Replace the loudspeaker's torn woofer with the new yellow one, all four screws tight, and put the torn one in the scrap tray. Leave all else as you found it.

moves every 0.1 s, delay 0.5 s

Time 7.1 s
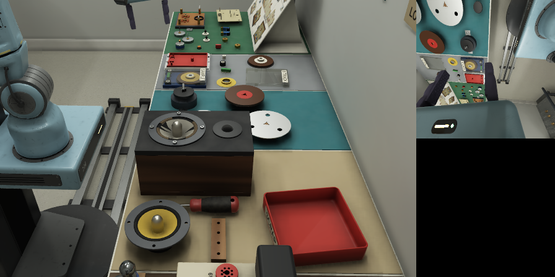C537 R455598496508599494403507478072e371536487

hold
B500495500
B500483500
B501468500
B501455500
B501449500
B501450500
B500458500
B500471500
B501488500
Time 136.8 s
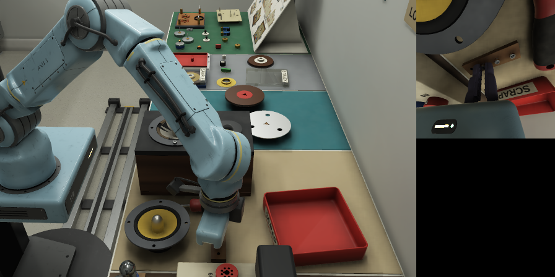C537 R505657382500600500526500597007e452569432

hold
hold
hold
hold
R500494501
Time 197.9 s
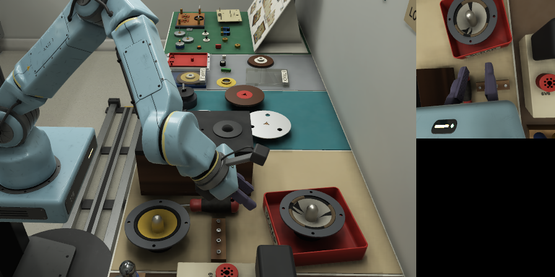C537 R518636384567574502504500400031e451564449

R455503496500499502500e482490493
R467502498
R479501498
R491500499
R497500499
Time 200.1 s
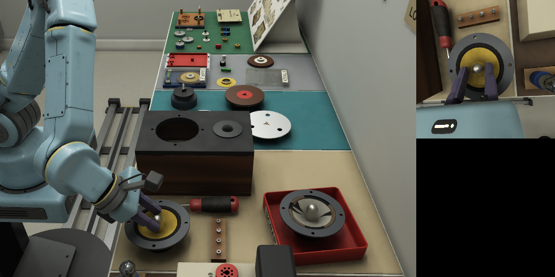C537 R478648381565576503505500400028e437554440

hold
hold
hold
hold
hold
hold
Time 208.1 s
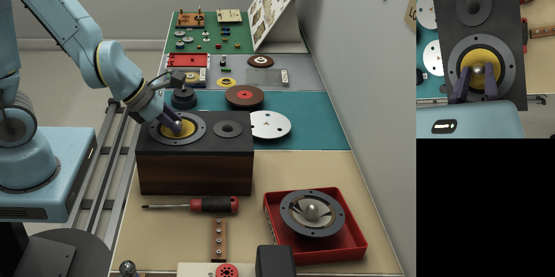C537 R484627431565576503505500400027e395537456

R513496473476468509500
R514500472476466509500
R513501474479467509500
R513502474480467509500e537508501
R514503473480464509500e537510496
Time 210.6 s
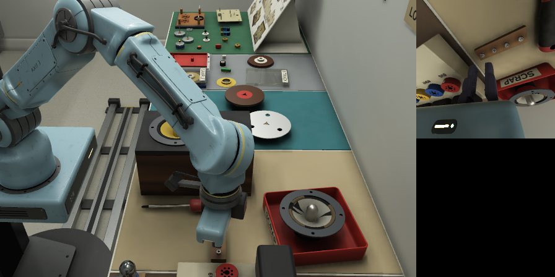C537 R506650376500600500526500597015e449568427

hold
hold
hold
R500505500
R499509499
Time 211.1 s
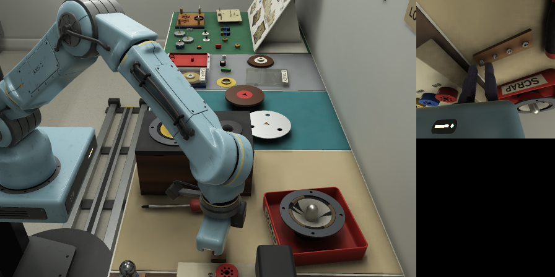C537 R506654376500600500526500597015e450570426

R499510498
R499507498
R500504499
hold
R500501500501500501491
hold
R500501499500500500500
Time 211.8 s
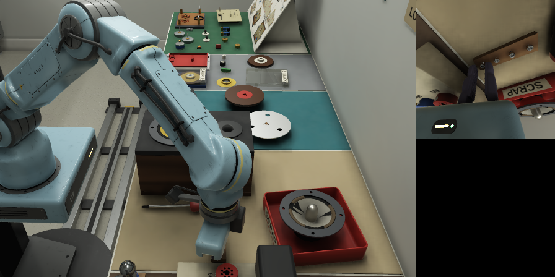C537 R506657376500600500526500597015e451571426

hold
R500501500
R500501500500500500497
hold
hold
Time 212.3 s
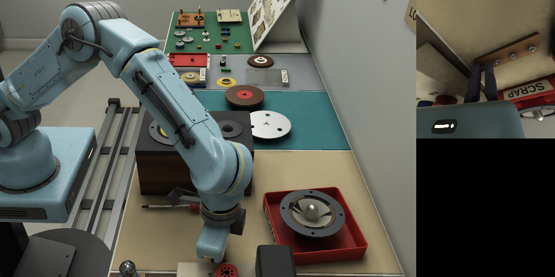C537 R506657376500600500526500597008e451571425

R500495500
R500489500
R500480500
R500472500
R500460500e492489508
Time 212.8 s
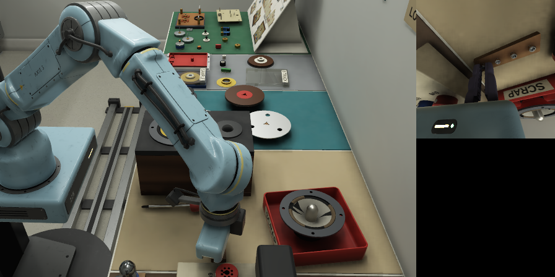C537 R506657376500600500526500597007e451571425

R500450501
R500445502500498500500
R499446505500493500500
R497456518500476501500
R494469532500459501500
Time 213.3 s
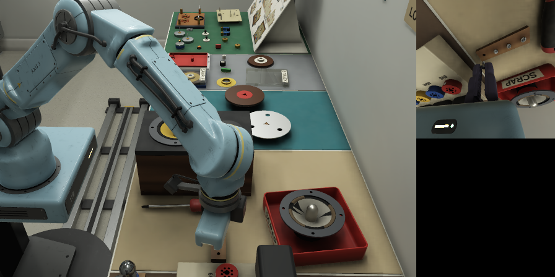C537 R505647376500600500526500597007e449568426

R493484539500449500500
R493495540500447500500
R493500540500447500500
R493500541500446500500
R493500540500446500500
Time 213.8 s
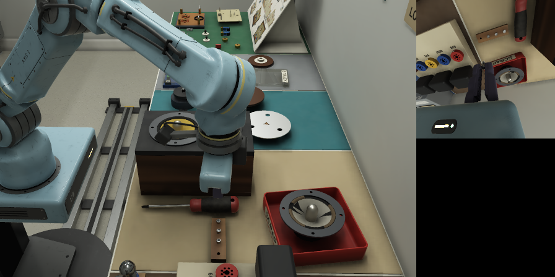C537 R505621381500600500501500600007e442561430

R494500540500447501500
R494500540500446501500
R494500539500446500500
R494500539500446500500
R495500539500448500500
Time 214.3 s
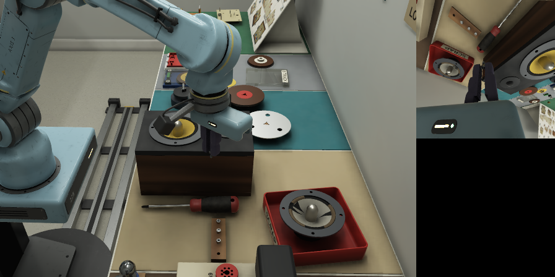C537 R501618403500600500417500555007e430551437

R497505532501457500500
R497509524501467500500
R499512513500481500500
R500513504
R500509501
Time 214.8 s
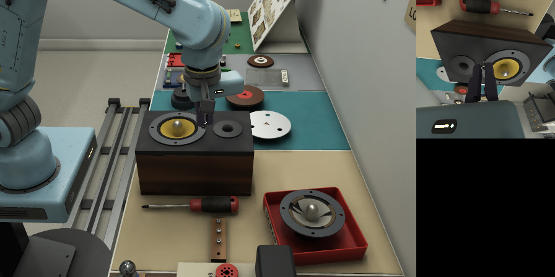C537 R497618425500600499409500459007e422545442

R500503500
hold
hold
hold
hold
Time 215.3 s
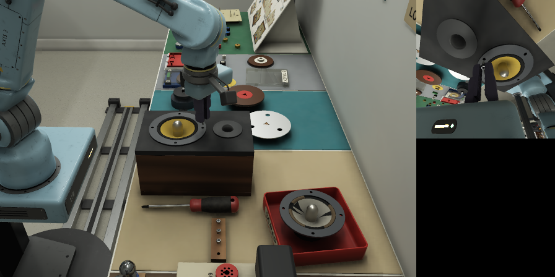C537 R496624433500600499433500426007e420545443

hold
R500500499
R500501498501500501500
R500502498
R500503499
hold
R500502500
R500503500
hold
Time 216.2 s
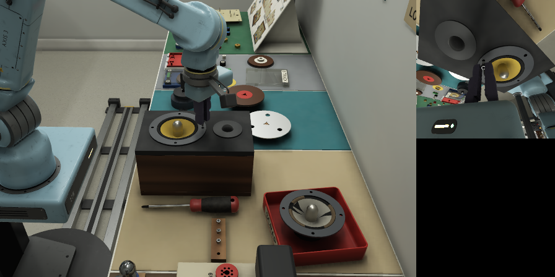C537 R496624433499600500433500426007e421545443

R500503500
R500504500
R500500500
hold
hold
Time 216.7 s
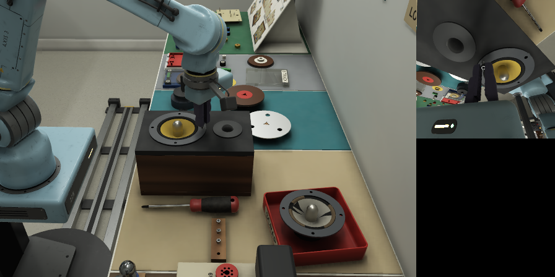C537 R496625433500600500433500426007e421545442

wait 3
R500497500
R500494500
R500495500
R500498500
hold
hold
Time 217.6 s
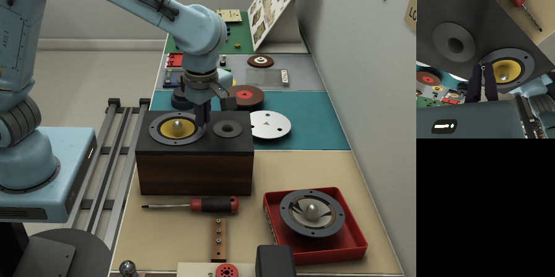C537 R496625433499600500433500426007e421545442

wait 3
R500501501
R500504501499500499500
R500505501
R500503501
R500502500
R500502500
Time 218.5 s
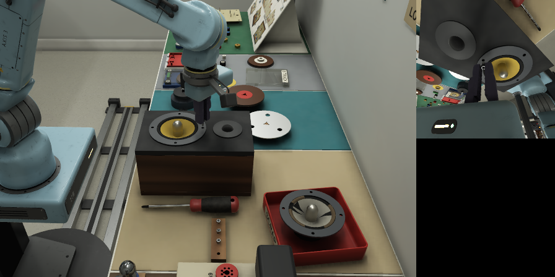C537 R496623433499600500433500426007e421545442

R500503500
R500503500
R500502499
R499502499
R500502500
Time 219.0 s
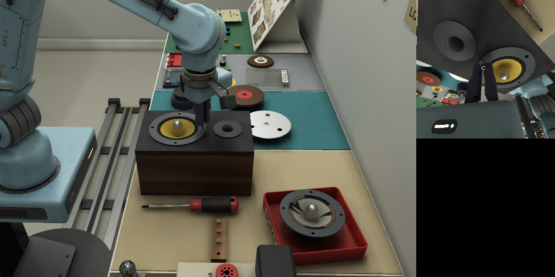C537 R496625433500600500433500426007e421545443

R500502500
R500503500
R500503500
R500502500
R500500500
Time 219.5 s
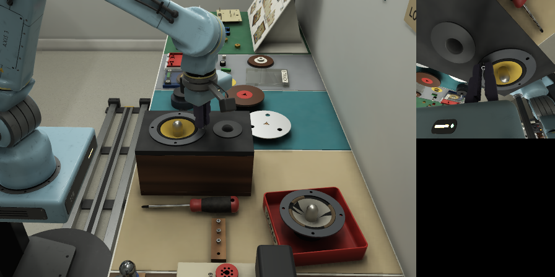C537 R496627433500600500433500426007e421545442

hold
hold
hold
hold
hold
R500500501500521500500
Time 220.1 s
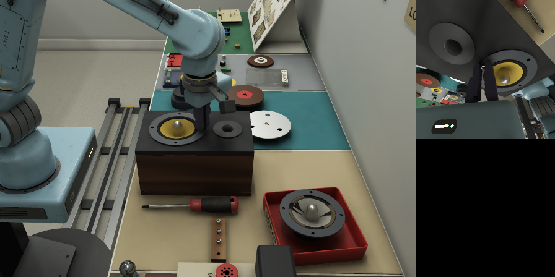C537 R496627433500600500433500426007e421545442

R499501501500543500500
R499501502500551500500
R500501502500552500500
R500501502500552500500
R500501502500552499500
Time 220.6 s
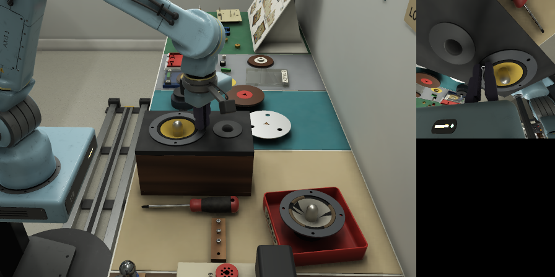C537 R496627433500600500430500428007e421545442

R500501502500551499500
R501501502500552500500
R501501502500552500500
R501501502500553500500
R502501502501554500500
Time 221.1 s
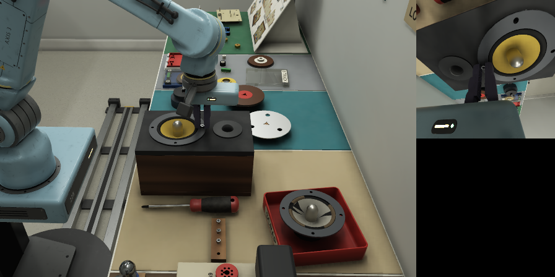C537 R496627434500600500401500515007e422545446

R502501501501554500500
R502501501500554500500
R502501501500554500500
R502501500501554500500
R502501500501554500500
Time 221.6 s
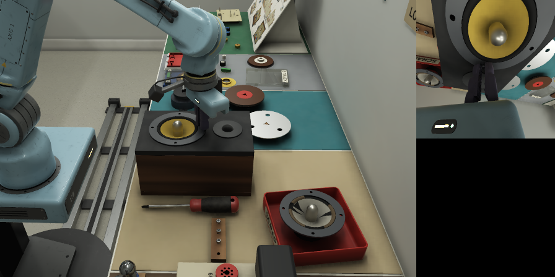C537 R496627434500600499458501591007e423545451

R502501499500554500500
R502501499500555500500
R502501499501556500500
R501501499501556499500
R501501498500556499500
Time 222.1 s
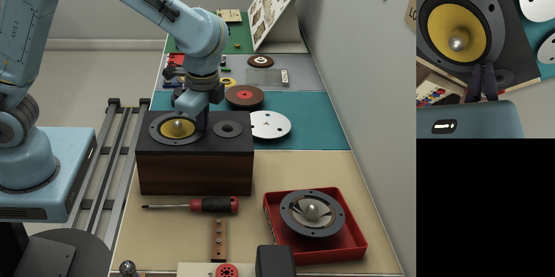C537 R497627434500600500554500584007e425546455

R500501498500557500500e506504515
R500501498500557500500
R500501498500556499500
R499501499500558499500
R499501499500558499500
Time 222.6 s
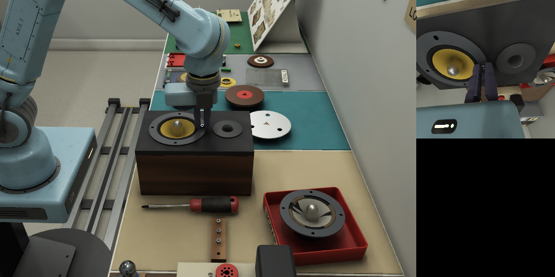C537 R498628434500600500600500496007e427547460

R498501499500559499500
R498501499500558499500
R499501500500542499500
R499501500500518500508
R500501500500504500500
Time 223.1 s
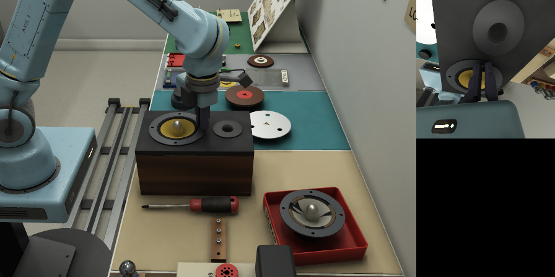C537 R497628433500600500544500410007e430549469

hold
hold
hold
hold
R500499499500493500500
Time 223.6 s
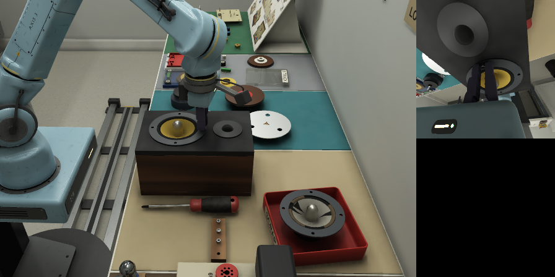C537 R497628433500600500475500403013e433552476

R500498498500484500500
R501498498500466500500
R503499500500449500500
R503500500500442500500
R503500501500442501500
R503500502500444501500
R502500503500444500500
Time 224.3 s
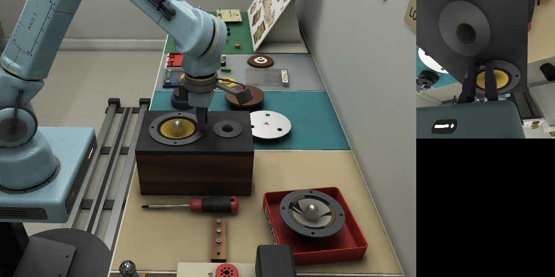C537 R497627432500600500486500401015e432551475

R501500503500444500500
R501500503500444501500
R501500503500444501500
R499500503500443500500
R498501503500444500500
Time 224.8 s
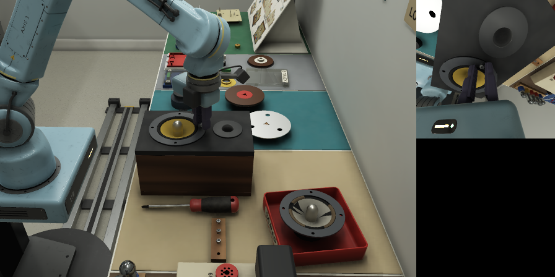C537 R498627433500600500577500436015e429548466

R498500502500445500500
R499500502500445500500
R498500502499446500500
R497501501499446500500
R497500500500447500500
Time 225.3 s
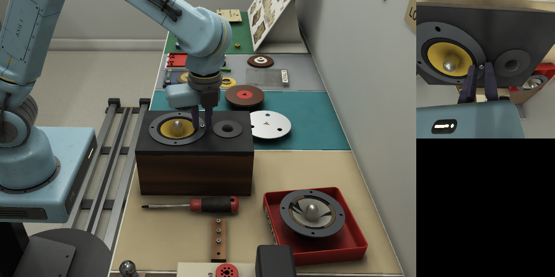C537 R498627434500600500594500535015e427547459

R497500500500445500500
R497500500500446500500
R497500499500448500500
R498500498500448500500
R498500498499448500500
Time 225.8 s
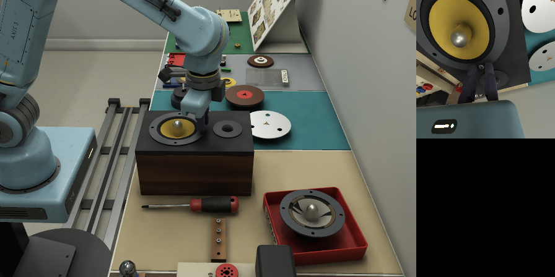C537 R497627435500600500520500598015e424546454

R499500497499449500500
R499500497500448500500
R499501497500448500500
R500501497500449500500
R501500497500449500500e500501495
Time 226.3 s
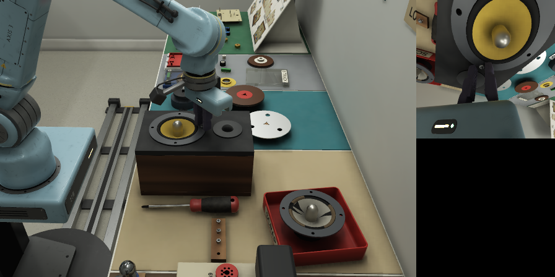C537 R496627435500600500428500569015e422545449

R502500498500450500500
R503500500500455500500
R502500500500471500500
R501500500500489500491
hold
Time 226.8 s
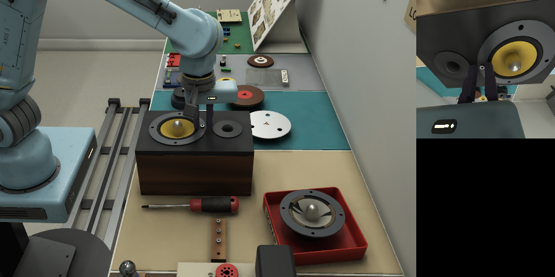C537 R495628433500600499402500481015e421545444

hold
hold
hold
R501500500500500500497
hold
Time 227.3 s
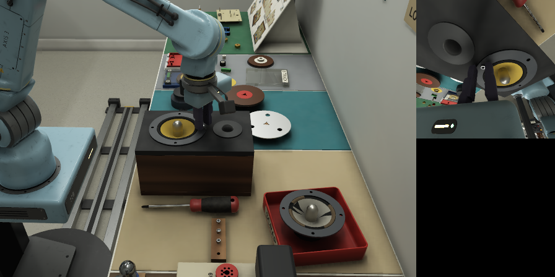C537 R496628433500600500433500426015e421545442

hold
R500500501500521500500
R500500502500543500500
R500500502500552500500
R500500502500552499500
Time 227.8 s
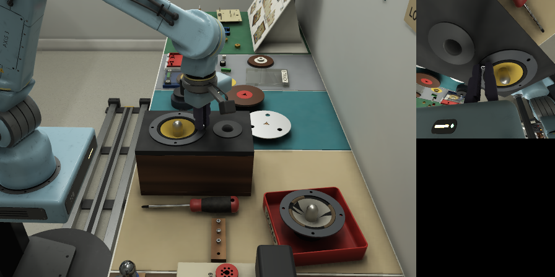C537 R496628433500600500433500426008e422545442

R500500502500553499500
R501500502500553500500
R501500502500552500500
R501499502500551500500
R501499502500552500500
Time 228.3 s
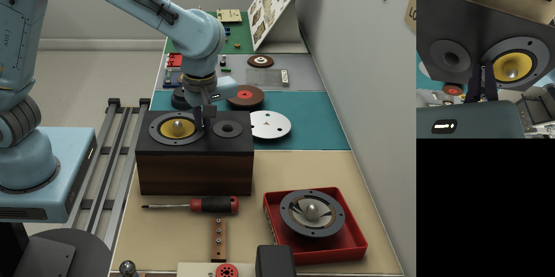C537 R496628433500600500406500467007e422545445

R502499501500552499500
R502499501500553499500
R502499501500554500500
R502499501501555500500
R502499500501554499500
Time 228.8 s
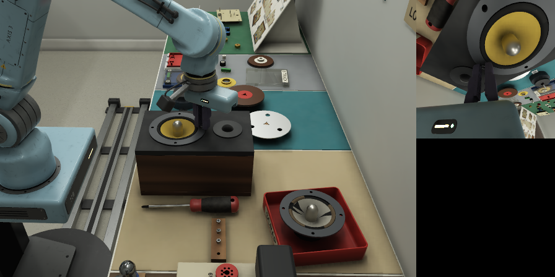C537 R496628434499600500420500560007e423545449

R502499500500555500500
R502499500500554500500
R502499499500554500500
R501499499500554500500
R501499499501555500500
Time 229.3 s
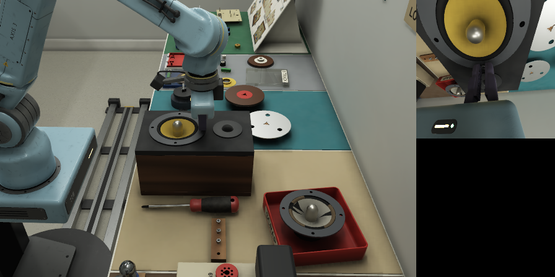C537 R497628434500600500507500600007e424546453

R501499499501554499500
R500499499500555499500
R500499499500556500500
R500499499500556500500e505504516
R499498499500556499500
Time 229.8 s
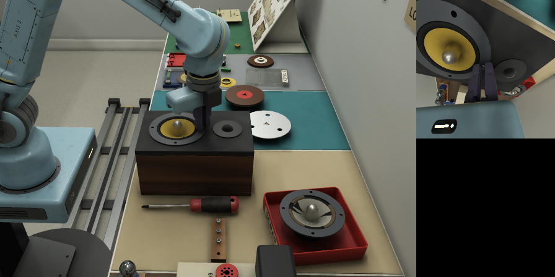C537 R498628434499600500588501547007e426547458

R499498499501556499500
R499498499501556499500
R498498499500558499500
R498498500500559500500
R499498500500546500500
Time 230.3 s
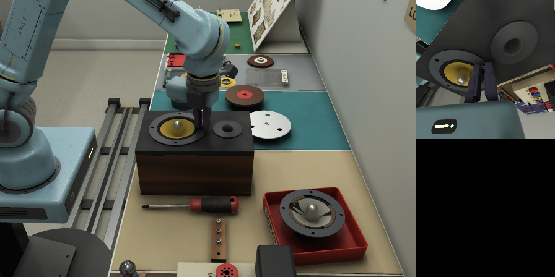C537 R498628433500600500585500448007e429548465

R499498500500523499500
R500498500500506499507
hold
R500498500500499500500
hold
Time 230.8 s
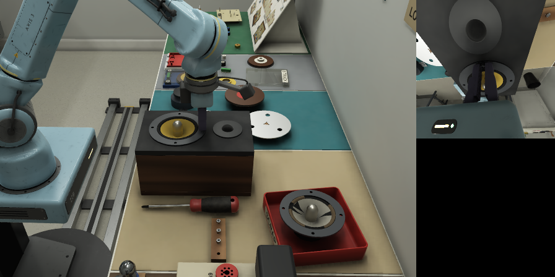C537 R497628433500600500495500400007e432551474

hold
hold
R500500499500493500500
R500500498500484500500
R501501498500466500500
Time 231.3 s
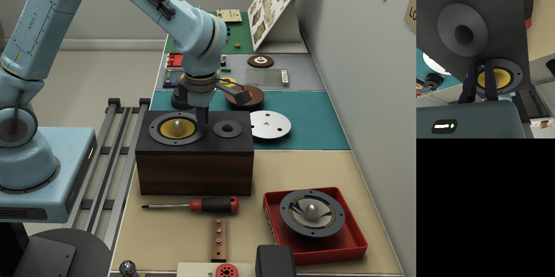C537 R497627432500600500475500403015e432552476

R503501500500450500500
R503500501500443501500
R503499502500442501500
R503500502500442500500
R502500502500443500500
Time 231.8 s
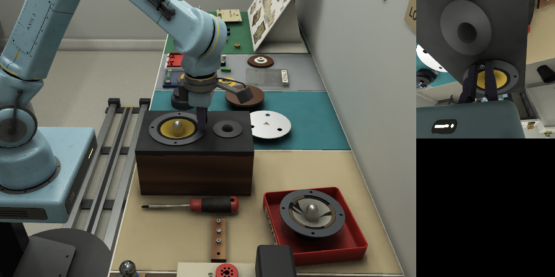C537 R497627432500600500492500400015e432551475

R501500503500443500500
R501500503500443501500
R500500503500443501500
R500501503500444500500
R499500503500444500500
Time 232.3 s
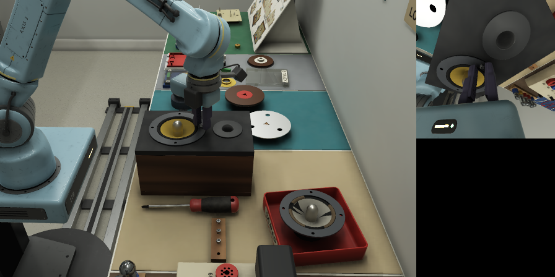C537 R498627433501600500583500444015e429548465

R498500502499444500500
R498500502499446500500
R497500502500447500500
R497500501500446500500
R497500500500446500500
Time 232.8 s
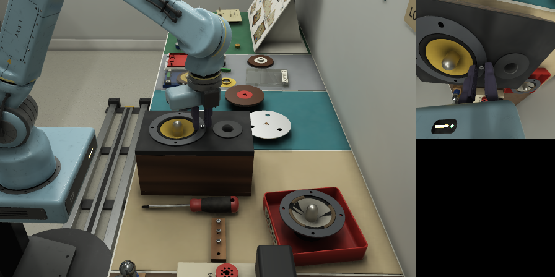C537 R498628434500600501589500545015e427547459

R497500500500446500500
R497500500500447500500
R497500499499447500500
R498500498499449500500
R499500498500448500500
